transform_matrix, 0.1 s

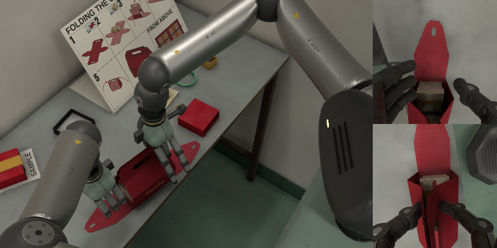R 534 -135 110, 1 1 -100, -97 23 -1, 17, tips 0 -22 144, 23 96 135, 0 12 145, -23 96 135. L 577 31 87, 3 -13 -99, 97 -22 6, 51, tips 0 35 145, 23 -34 147, 0 -33 147, -23 -33 146. Base. Camera 101 373 1089, 34 -51 -79, -83 -55 0
right matrix: -0.233 -0.972 0.011 0.534 -0.972 0.233 0.007 -0.135 -0.009 -0.009 -1.000 0.110; gripper: 0.017; thumb: 0.000 -0.022 0.144; index: 0.023 0.096 0.135; middle: 0.000 0.012 0.145; ring: -0.023 0.096 0.135
left matrix: 0.223 0.974 0.034 0.577 0.967 -0.217 -0.130 0.031 -0.120 0.062 -0.991 0.087; gripper: 0.051; thumb: 0.000 0.035 0.145; index: 0.023 -0.034 0.147; middle: 0.000 -0.033 0.147; ring: -0.023 -0.033 0.146
base: 0.000 0.000 0.000

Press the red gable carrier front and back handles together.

right matrix: -0.233 -0.972 0.011 0.535 -0.972 0.234 0.007 -0.134 -0.010 -0.009 -1.000 0.109; gripper: 0.002; thumb: 0.000 -0.018 0.143; index: 0.023 0.096 0.134; middle: 0.000 0.009 0.145
left matrix: 0.226 0.973 0.052 0.573 0.958 -0.213 -0.190 0.018 -0.174 0.093 -0.980 0.114; thumb: 0.000 0.036 0.145; index: 0.023 -0.033 0.146
